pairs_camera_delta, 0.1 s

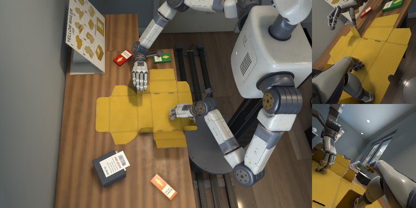R -62 -82 1362, 1 98 17, 6 17 -98, 96, tips 15 -14 122, 21 106 124, 4 107 125, -12 107 122, -28 104 102. L 140 64 1377, 3 51 86, 92 33 -23, 84, tips 16 3 125, 21 -97 125, 3 -95 125, -12 -96 122, -28 -97 106. Camera 1256, 5 -47 -88

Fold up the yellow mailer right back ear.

R: position x=+2 y=+33 z=-12 rotation rx=-0.1 ry=+0.0 rz=+0.0 thumb thumb_x=+0 thumb_y=+3 thumb_z=+1 middle middle_x=+0 middle_y=+0 middle_z=+0 ring ring_x=+0 ring_y=+0 ring_z=+0 little little_x=+0 little_y=+0 little_z=+0 | L: position x=+3 y=+4 z=+6 rotation rx=-0.4 ry=+1.7 rz=-0.4 grip=-1 thumb thumb_x=-1 thumb_y=-1 thumb_z=-1 index index_x=+0 index_y=+1 index_z=+0 middle middle_x=+1 middle_y=-1 middle_z=+1 ring ring_x=+0 ring_y=+0 ring_z=+0
